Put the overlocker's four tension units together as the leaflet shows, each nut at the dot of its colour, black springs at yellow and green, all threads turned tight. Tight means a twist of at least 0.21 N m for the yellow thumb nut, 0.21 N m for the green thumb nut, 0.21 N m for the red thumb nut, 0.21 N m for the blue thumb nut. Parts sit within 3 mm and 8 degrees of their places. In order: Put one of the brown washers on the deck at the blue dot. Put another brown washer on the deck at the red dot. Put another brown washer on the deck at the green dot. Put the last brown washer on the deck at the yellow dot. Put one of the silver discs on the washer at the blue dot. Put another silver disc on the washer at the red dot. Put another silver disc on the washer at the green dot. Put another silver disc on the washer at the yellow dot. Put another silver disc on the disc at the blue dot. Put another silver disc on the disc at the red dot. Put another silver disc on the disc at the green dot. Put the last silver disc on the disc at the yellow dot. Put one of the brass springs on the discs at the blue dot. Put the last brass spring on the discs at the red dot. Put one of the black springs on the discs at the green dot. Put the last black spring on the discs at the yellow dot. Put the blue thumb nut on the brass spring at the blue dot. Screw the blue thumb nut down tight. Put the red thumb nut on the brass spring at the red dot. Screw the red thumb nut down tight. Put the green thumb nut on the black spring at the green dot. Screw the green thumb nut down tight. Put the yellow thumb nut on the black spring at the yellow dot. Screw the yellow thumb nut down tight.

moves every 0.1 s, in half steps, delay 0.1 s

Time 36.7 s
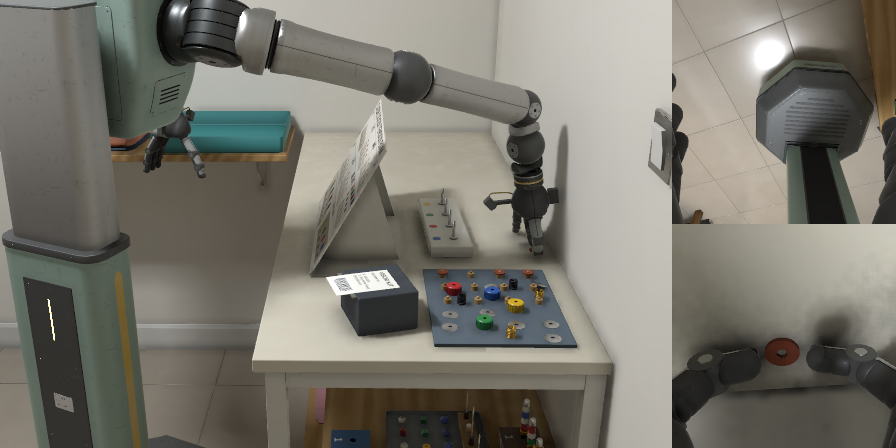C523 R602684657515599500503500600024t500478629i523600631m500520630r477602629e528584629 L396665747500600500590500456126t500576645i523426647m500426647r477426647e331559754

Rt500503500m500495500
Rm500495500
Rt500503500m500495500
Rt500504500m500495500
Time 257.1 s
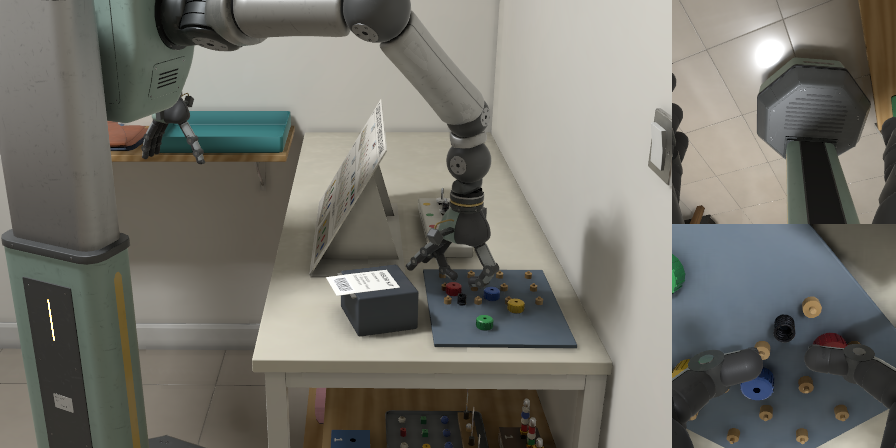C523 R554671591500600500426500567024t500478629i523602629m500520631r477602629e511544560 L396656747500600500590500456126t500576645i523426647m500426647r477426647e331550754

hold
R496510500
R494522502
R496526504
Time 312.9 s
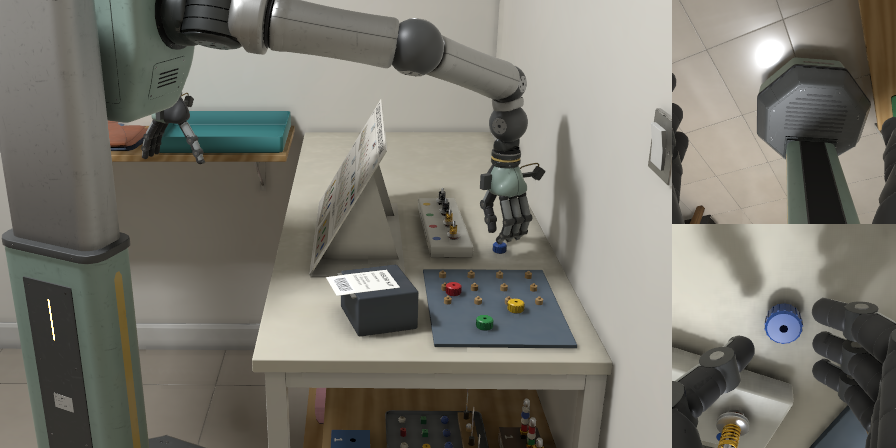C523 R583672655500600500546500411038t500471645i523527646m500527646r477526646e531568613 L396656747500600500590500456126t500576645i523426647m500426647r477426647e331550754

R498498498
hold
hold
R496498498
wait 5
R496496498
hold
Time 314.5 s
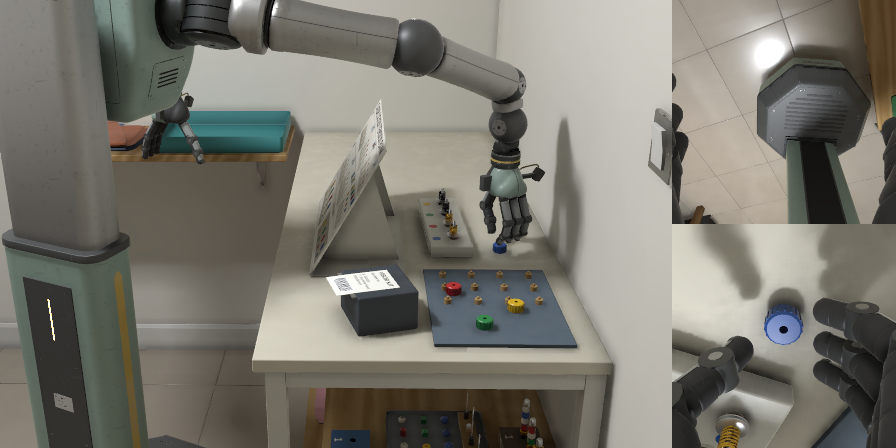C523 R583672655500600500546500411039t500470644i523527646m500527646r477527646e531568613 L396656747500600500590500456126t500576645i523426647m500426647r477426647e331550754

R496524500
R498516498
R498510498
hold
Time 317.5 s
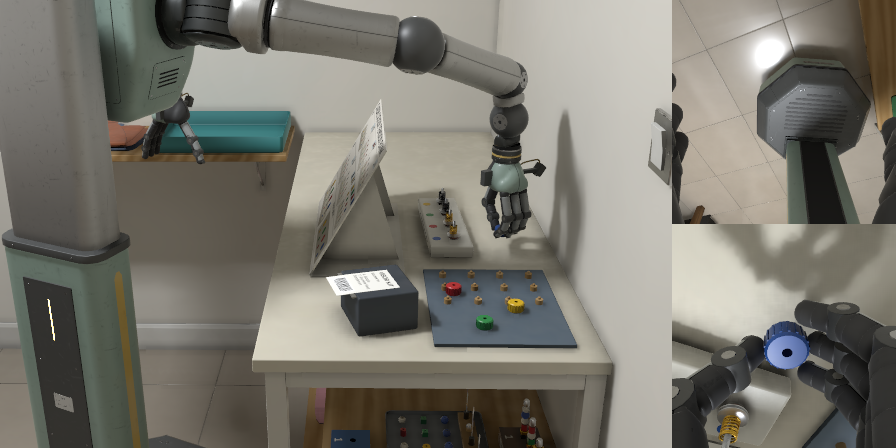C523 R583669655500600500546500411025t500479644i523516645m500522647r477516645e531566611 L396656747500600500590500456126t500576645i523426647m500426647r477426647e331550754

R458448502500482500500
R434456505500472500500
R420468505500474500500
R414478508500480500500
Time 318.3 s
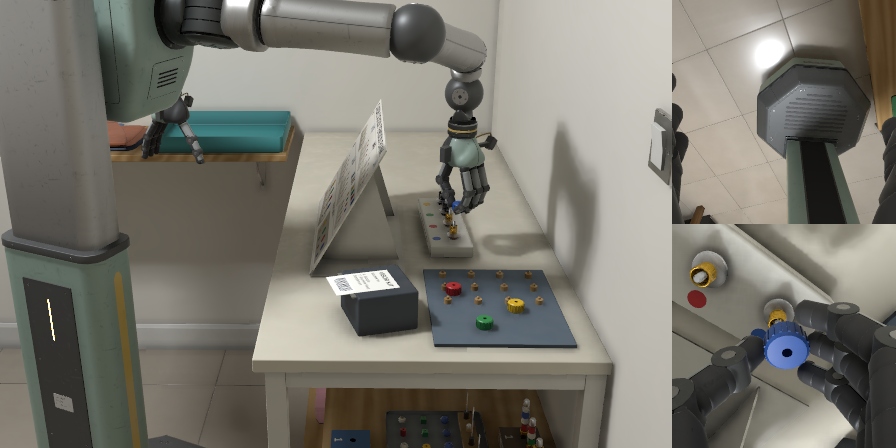C523 R559657657500600500565500424025t500479644i523516645m500522647r477515645e529559595 L396656747500600500590500456126t500576645i523426647m500426647r477426647e331550754

R496510498
R498502498
hold
hold
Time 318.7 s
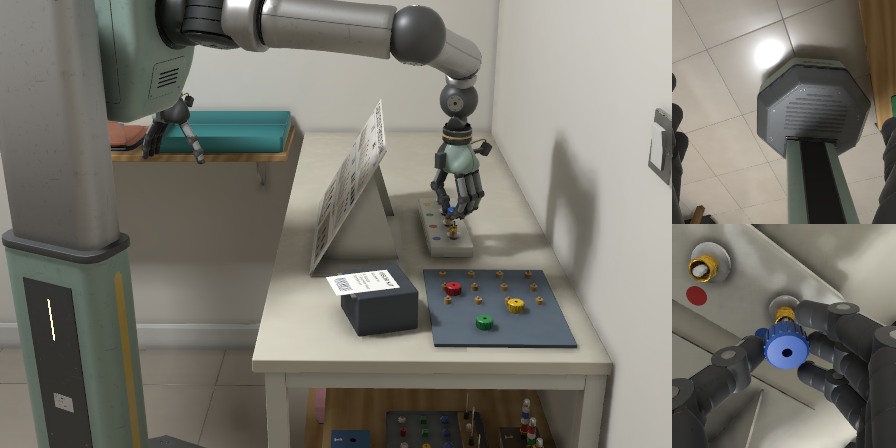C523 R558660657500600500565500424025t500479644i523516645m500522647r477515645e529560595 L396656747500600500590500456126t500576645i523426647m500426647r477426647e331550754

R498502502
R498508504
R498508502
R496504500
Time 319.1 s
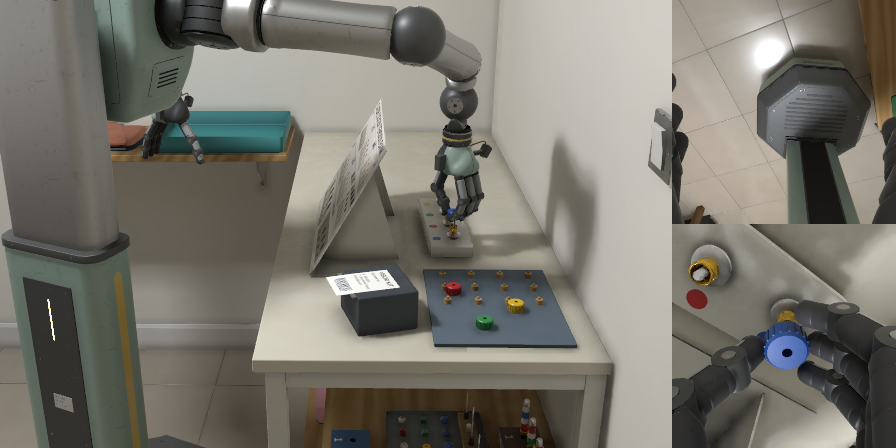C523 R558662658500600500565500424025t500479644i523516645m500522647r477515645e529560596 L396656747500600500590500456126t500576645i523426647m500426647r477426647e331550754

R496502498t500504499m500490497
R496504498
R498506498
R498506500
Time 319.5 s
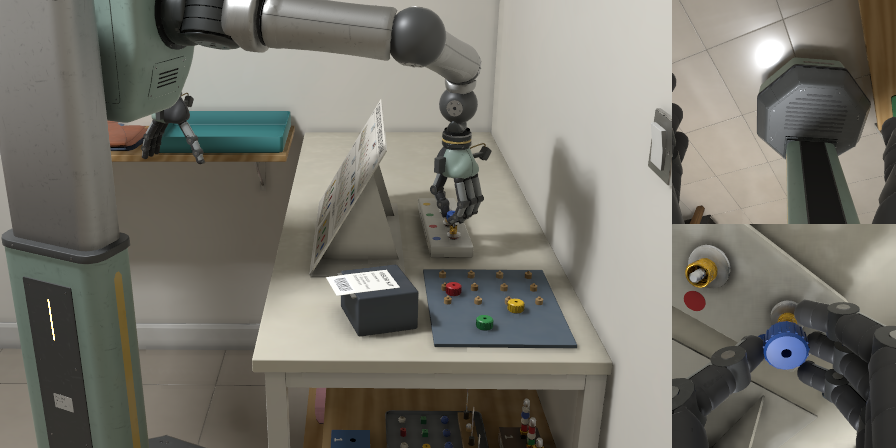C523 R558663658500600500565500424024t500479644i523516645m500521647r477515645e530561596 L396656747500600500590500456126t500576645i523426647m500426647r477426647e331550754

hold
hold
R498498498
R498492498
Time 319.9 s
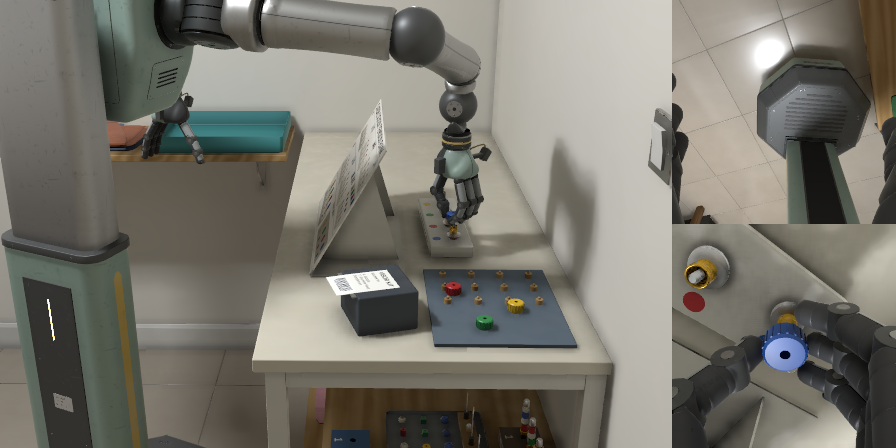C523 R558663658500600500565500424024t500479644i523516645m500521646r477515645e530561596 L396656747500600500590500456126t500576645i523426647m500426647r477426647e331550754

R498484500
R498478500
R496484498
hold
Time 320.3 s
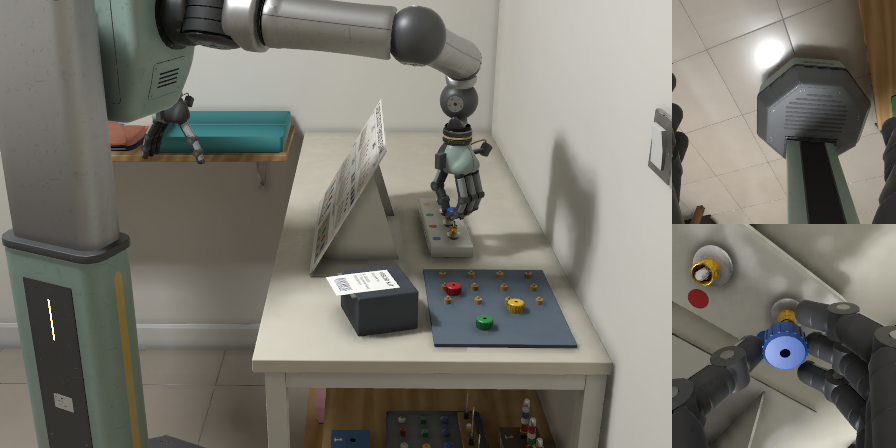C523 R558661658500600500565500424025t500479644i523516645m500521647r477515645e529560596 L396656747500600500590501456126t500576645i523426647m500426647r477426647e331550754

hold
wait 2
R500504498
R500508498
R498508498
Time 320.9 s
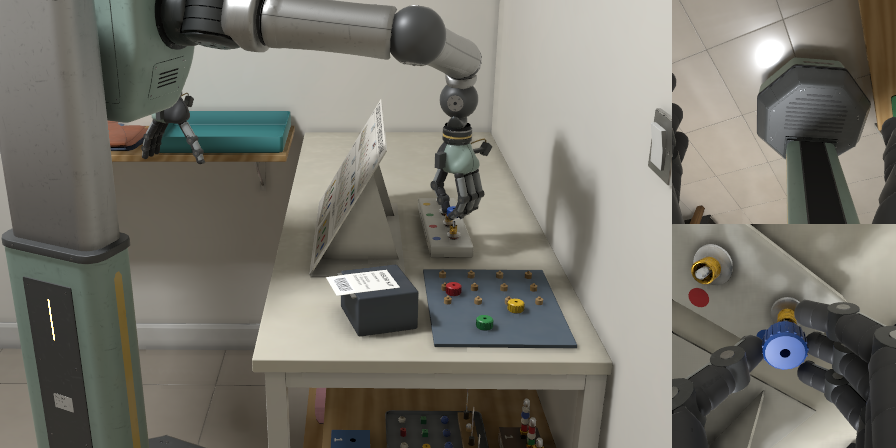C523 R558661658500600500565500424025t500479644i523516645m500521647r477515645e529560596 L396656747500600500590500456126t500576645i523426647m500426647r477426647e331550754

R498506500
R498504500
R498502498
R498504498
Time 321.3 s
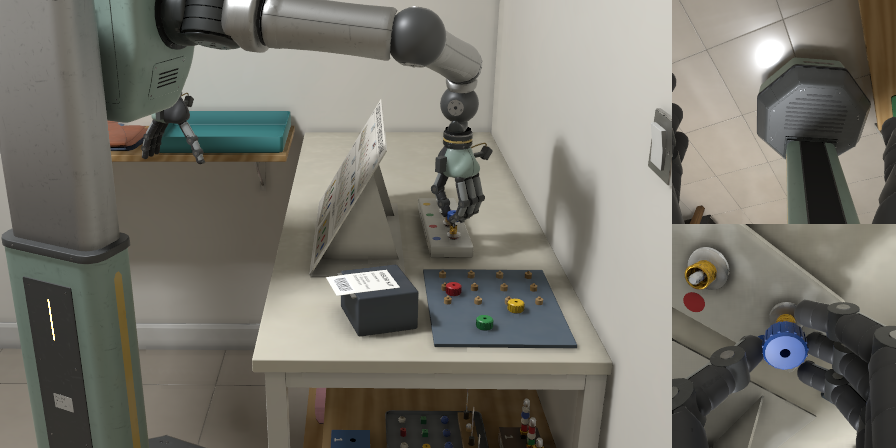C523 R558663658500600500565500424025t500479644i523516645m500521647r477515645e530561596 L396656747500600500590500456126t500576645i523426647m500426647r477426647e331550754

R498506498
hold
hold
hold
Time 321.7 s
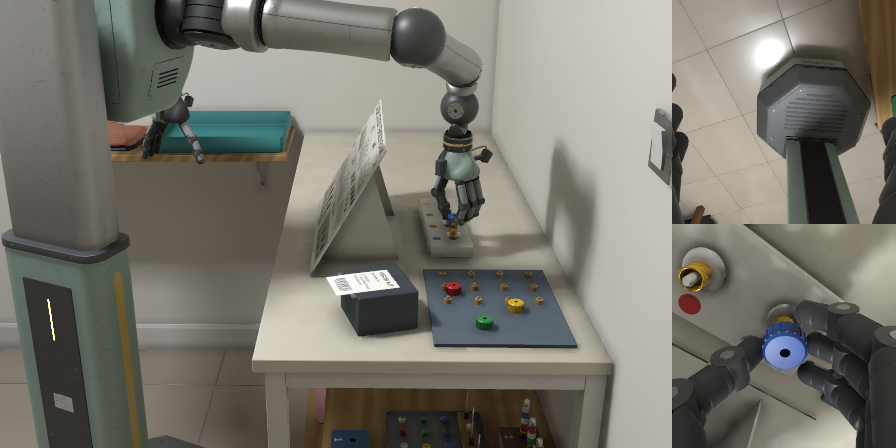C523 R558664657500600500565500424025t500478644i523516645m500521647r477515645e530561596 L396656747500600500590500456126t500576645i523426647m500426647r477426647e331550754

hold
hold
R498496502
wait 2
R496496502500514500500
R496498500500532500500
R496498500500566500500t500506499m500491497r500499500
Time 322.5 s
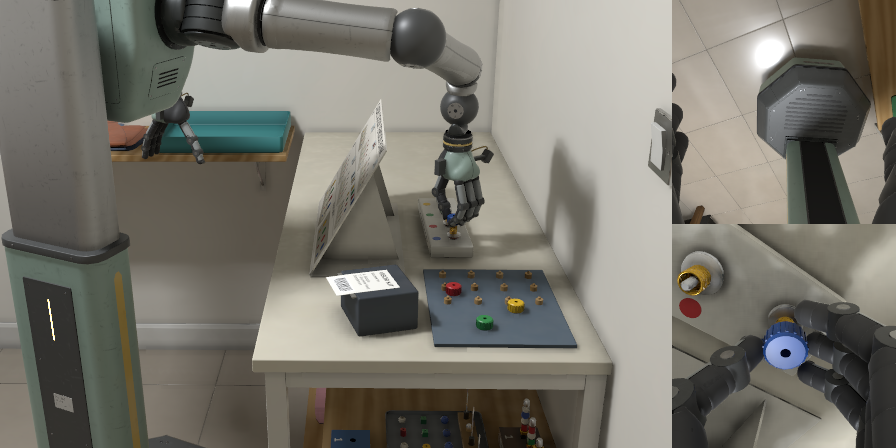C523 R558664657500600500559500419025t500479644i523516645m500521647r477515645e530561597 L396656747500600500590500456126t500576645i523426647m500426647r477426647e331550754

R498498500500600500500i500499500
R498498500500616500500
R498496500500618500500e500496502
R498496500500616498500m500490497
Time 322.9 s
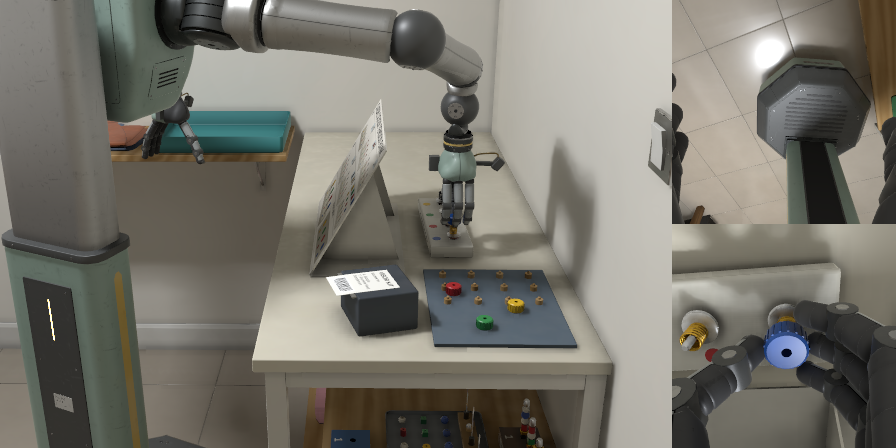C523 R558664658499600500490500400025t500479645i523515645m500522647r477515645e530562597 L396656747500600500590500456126t500576645i523426647m500426647r477426647e331550754

R498498500500618498500
R496498498500616500500i500499500m500489496r500499500
R498496498502618500500
R498496498500618500500t500506498m500489497
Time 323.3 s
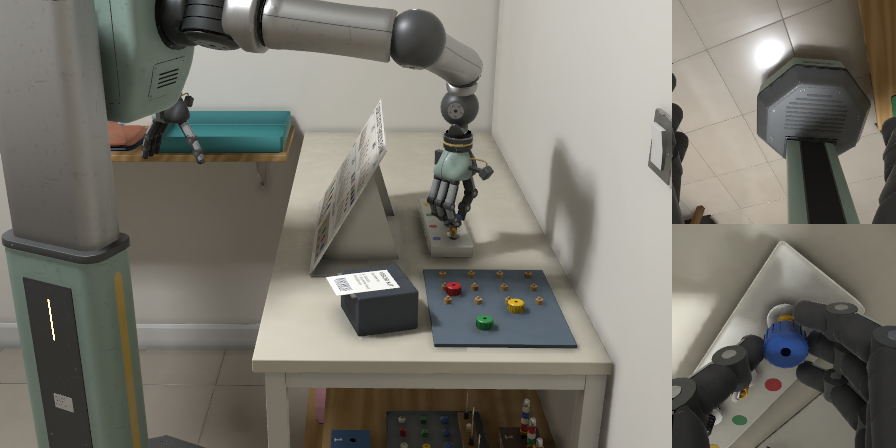C523 R559664657500600500418500443025t500479645i523515645m500521646r477514645e530562597 L396656747500600500590500456126t500576645i523426647m500426647r477426647e331550754

R496496500500618500500
R496496500500616500500
R496496500500618500500
R496496500500618500500
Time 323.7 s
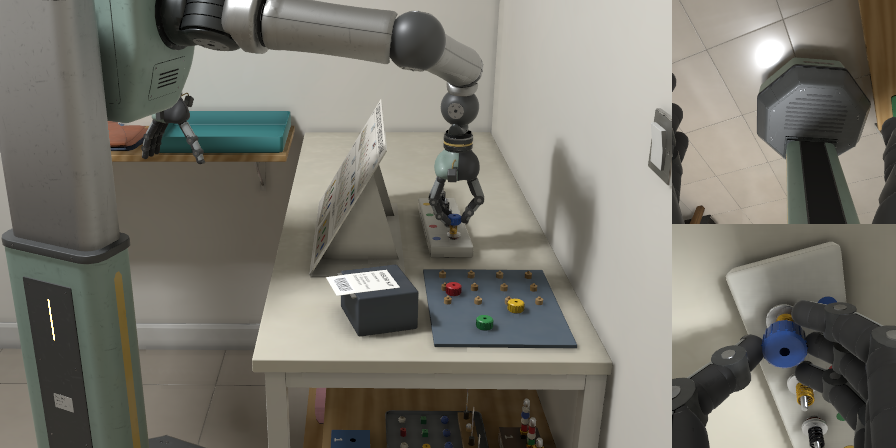C523 R559664657500600500404500528025t500479645i523514645m500521647r477514645e529562596 L396656747500600500590500456126t500576645i523426647m500426647r477426647e331550754

R496496500500616500500
R496496500500616500500
R496496500500618500500e500500504
R496496500500618500500
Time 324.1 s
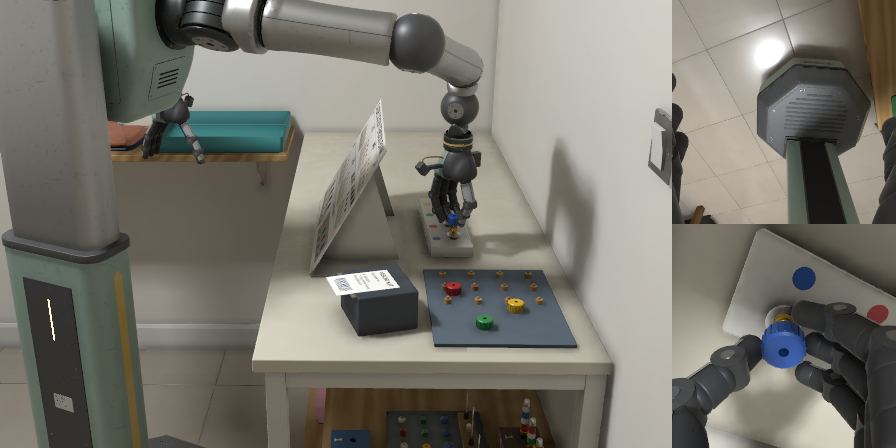C523 R558664657500600500450500587025t500478645i523514645m500520646r477514645e529563596 L396656747500600500590500456126t500576645i523426647m500426647r477426647e331550754

R496496500500616500500
R496496500500616498500
R496496500500620498500
R496496500502618500500
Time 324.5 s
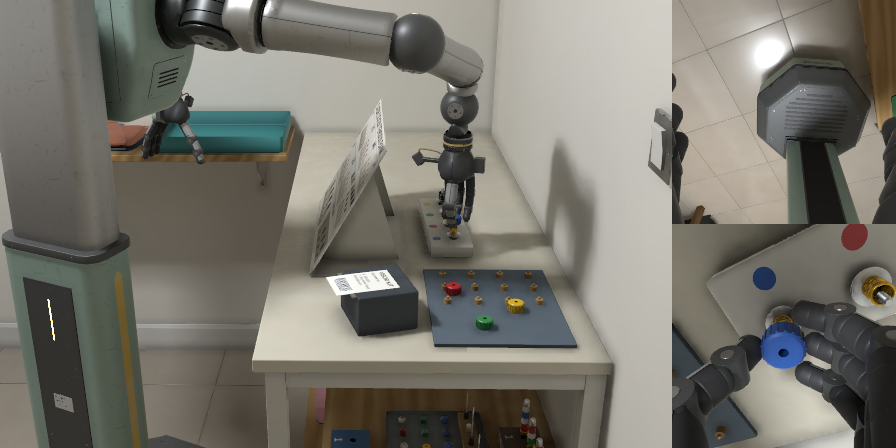C523 R558664657500600499545501589025t500478645i523514645m500520646r477514645e529563596 L396656747500600500590501456126t500576645i523426647m500426647r477426647e331550754

R496496500502616500500
R496496500500618500500
R496496500500612500500e502498506
R496496500500590500500
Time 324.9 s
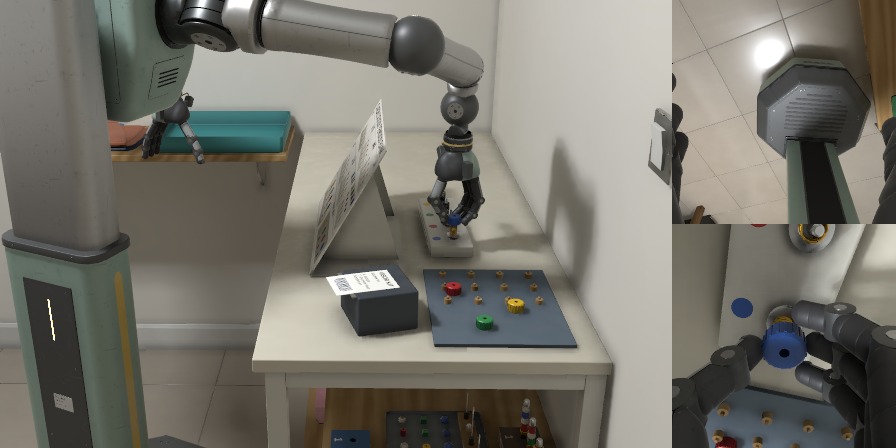C523 R558664657500600500595500532025t500478645i523514645m500521647r477514645e529564596 L396656747500600500590500456126t500576645i523426647m500426647r477426647e331550754

R498496502500564498500t500506499m500493498
R496496500500532500500t500502499m500497499
R496496500500504500500t500499500m500501500
R498496500500476500500i500501500r500501500
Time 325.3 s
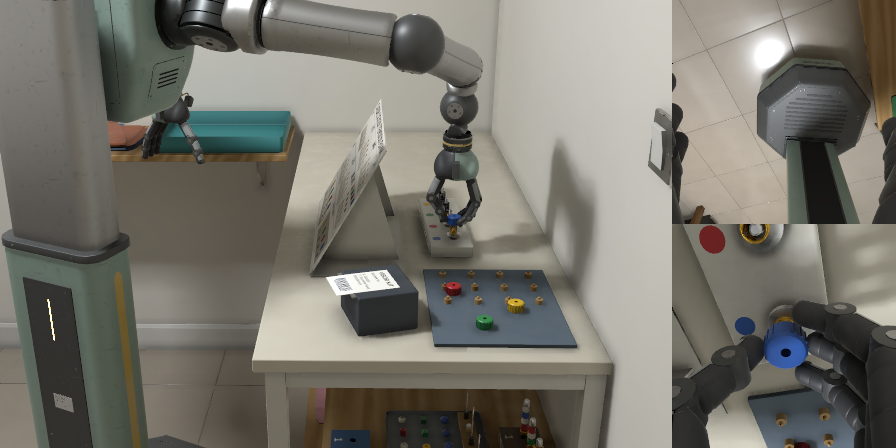C523 R558664657499600500599500485026t500478645i523514645m500522647r477514645e529563596 L396656747500600500590500456126t500576645i523426647m500426647r477426647e331550754

R500496500500452500500t500498500i500502500r500502500
R500498500500422500500m500500499
R498498498500396500500t500496500i500504500m500503500r500504500
R498498496500386500500t500493500i500509501m500505500r500509501
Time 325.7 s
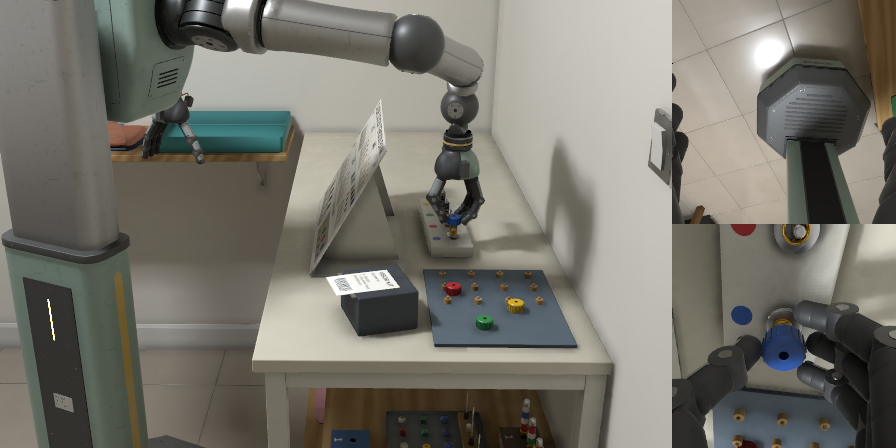C523 R558664658499600500596501529028t500476645i523516645m500522646r477515645e529563596 L396656747500600500590500456126t500576645i523426647m500426647r477426647e331550754

R498498496500382500500i500509501m500504500r500509501
R498498498500382500500t500497500i500507501r500508501
R498498500500382500500t500500499i500504501
R496498500500384500500t500501500
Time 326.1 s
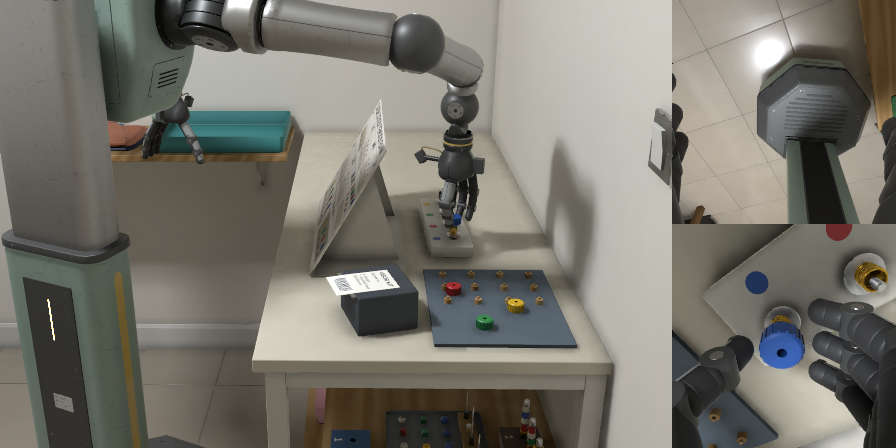C523 R559664658500600500539500592038t500471645i523524646m500527647r477524646e529563596 L396656747500600500590500456126t500576645i523426647m500426647r477426647e331550754

R496498498500384500500i500502500
R498496498500384500500i500501500
R498496498500384500500e500492502
R496498498500384500500
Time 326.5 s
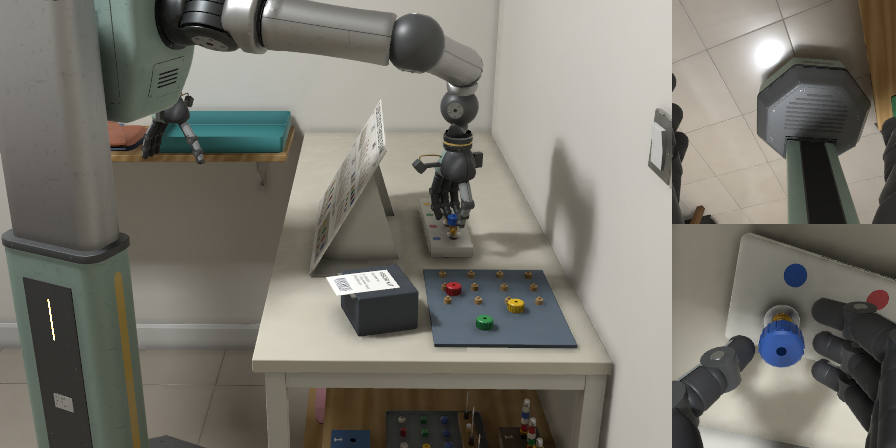C523 R558664658500600500455500589037t500471645i523526646m500527647r477526646e529563596 L396656747500600500590500456126t500576645i523426647m500426647r477426647e331550754

R496498500500382500500
R496498498500384500500
R498498498500382500500
R498498498500386500500
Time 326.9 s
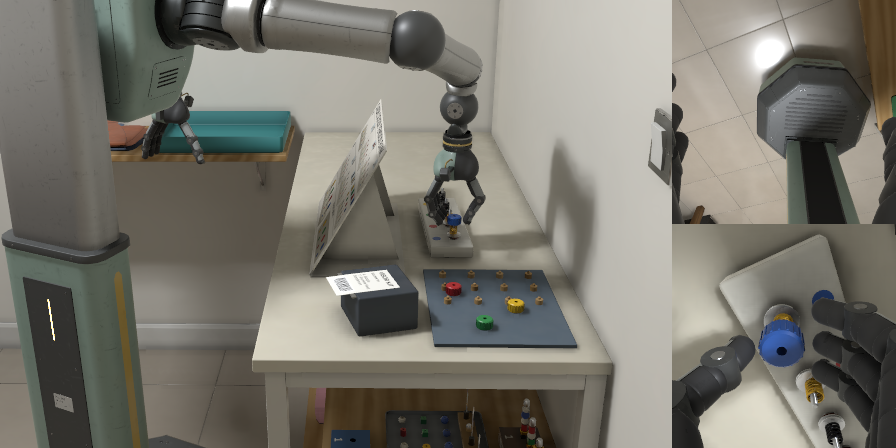C523 R558664657500600500402500522037t500471645i523526646m500527647r477526646e529562596 L396656747500600500590500456126t500576645i523426647m500426647r477426647e331550754

R498498500500384500500
R498496500500380500500
R496496498500384500500
R496498498500384500500
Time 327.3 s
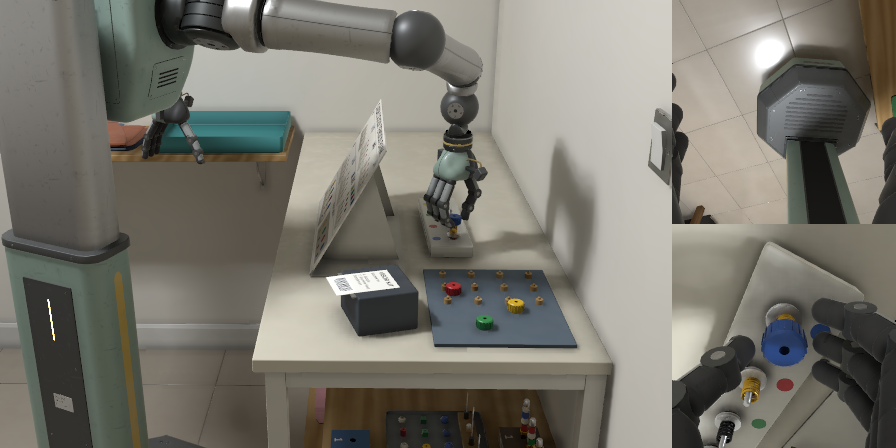C523 R558664657500600500420499440037t500471645i523526646m500527647r477526646e529562597 L396656747500600500590500456126t500576645i523426647m500426647r477426647e331550754

R498498498502382500500
R498498500502384500500e502496506
R498498498500384500500t500502500i500499500m500498500r500499501
R498496500500384498500t500503499m500499500r500500501
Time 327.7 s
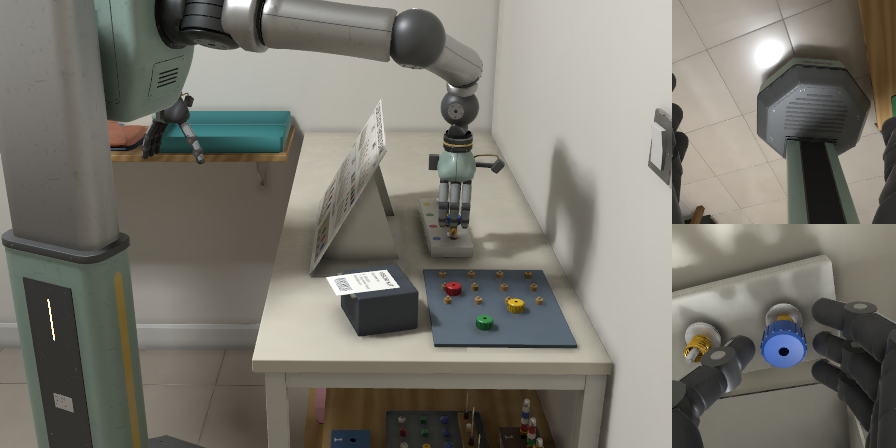C523 R558664657499600500495500400037t500472645i523526646m500527647r477526646e529561596 L396656747500600500590500456126t500576645i523426647m500426647r477426647e331550754

R498498500500384498500t500506499i500497500m500497500r500498500
R498498500500382500500t500501500i500500501m500499500r500499500
R498498500500392500500t500501500i500499500m500499500r500498500
R498498498500430500500t500503500i500496500m500496500r500495500
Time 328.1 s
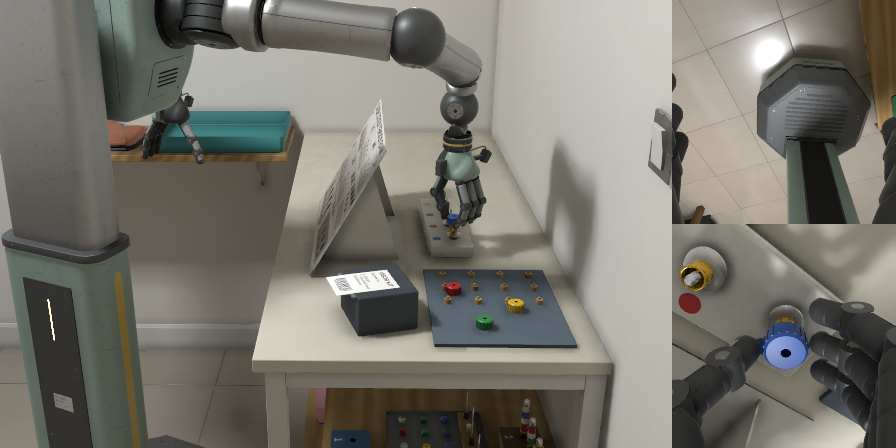C523 R559664657500600500573500432032t500475645i523525647m500525646r477525647e530561597 L396656747500600500590500456126t500576645i523426647m500426647r477426647e331550754

R498496498500472500500t500505500i500494500m500495500r500495500
Rr500495500
Rt500504500i500496500m500499500r500496500
R496498498500500500500t500502499i500499499m500499499r500499499
